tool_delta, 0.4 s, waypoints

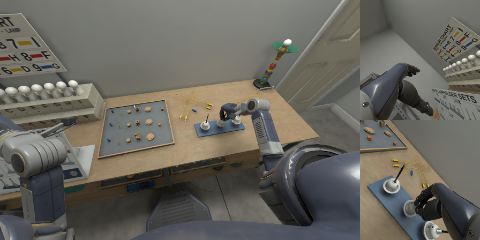R 263 609 458, 0 100 0, -48 0 88, 0, tips 14 40 123, 24 53 125, 6 53 125, -10 40 61, -21 40 55. L -521 318 195, -76 62 19, 54 77 -36, 96, tips 15 12 123, 21 -106 124, 4 -106 125, -13 -107 122, -28 -104 102. Base. Head -11 54. Camera 711, 0 81 59, 100 0 0

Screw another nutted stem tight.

R502502499500499601500t502510497i498496498m500496498r500501496l500501497 L500500501 B500500500
